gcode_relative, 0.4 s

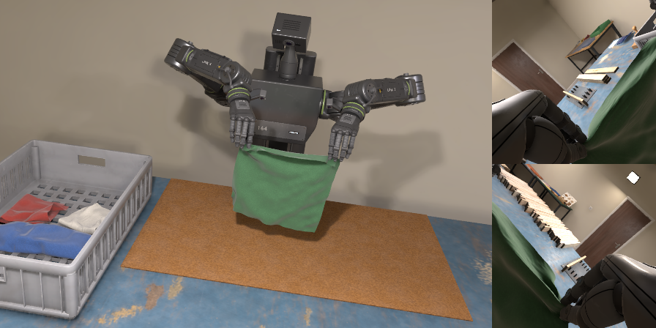R 648 -74 309, 28 9 -96, 90 31 29, 0, tips 12 33 105, 19 42 106, 2 40 106, -11 38 102, -23 39 92. L 646 155 310, 28 -9 -96, -91 30 -30, 0, tips 11 -33 104, 17 -43 106, 3 -43 106, -11 -38 103, -23 -40 92. Base. Camera 1864 26 807, -91 -7 -41, -12 99 10

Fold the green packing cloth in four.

T1 G91 G1 X-28.0 Y-0.6 Z-37.0 A-0.4 B0.4 C0.9 S0.0
T2 G91 G1 X-28.5 Y-0.8 Z-36.7 A0.1 B0.8 C-1.1 S0.0
